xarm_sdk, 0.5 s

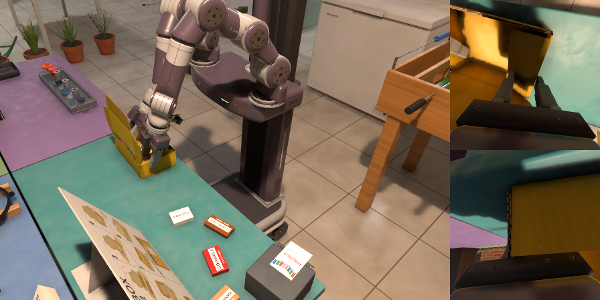R 474 -93 24, 69 -4 -72, 0 100 -6, 14. L 476 94 60, 21 -23 -95, 1 97 -23, 43. Base. Camera 822 917 765, -50 -62 -61, -79 61 2
right.set_servo_cartesian([474.1, -93.0, 23.9, -175.6, 43.7, -176.7])
right.set_gripper_position(130)
left.set_servo_cartesian([476.1, 94.3, 60.3, -166.4, 11.6, -177.6])
left.set_gripper_position(391)
base.move(0.0, 0.0, 0.0)

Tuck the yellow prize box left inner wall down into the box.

right.set_servo_cartesian([474.8, -94.1, 15.8, -174.1, 44.8, -175.5])
right.set_gripper_position(100)
left.set_servo_cartesian([477.2, 92.8, 32.3, -182.0, 11.7, -181.1])
left.set_gripper_position(269)
